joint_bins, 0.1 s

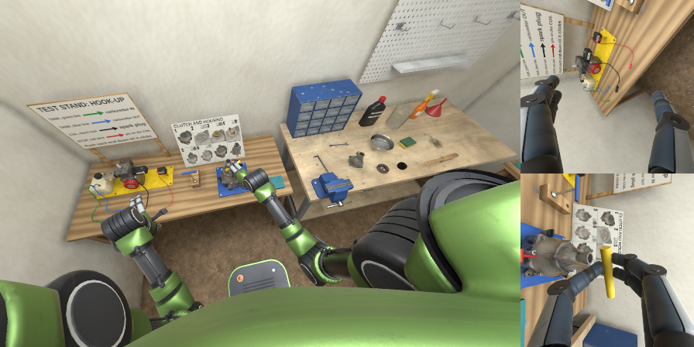R joints -25 -1 108 3 -74 -3, 584 27 1135, 84 45 -30, 27 13 95, 7, tips 0 -12 145, 12 12 146, -12 12 146. L joints 26 -15 134 0 -109 0, 425 385 1148, 69 33 -65, -58 -28 -76, 126, tips 0 75 145, 12 -74 147, -12 -74 147. Torso joints 842. Base. Head -12 58. Camera 99 -14 1834, 52 -11 -85, -21 -98 0

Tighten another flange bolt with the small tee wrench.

125 139 122 125 112 137 0 128 128 128 128 128 128 128 128 128 128 128 128 128 128 128 255 128 128 128 128 128 128 128 128 128 128 128 128 128 128 128
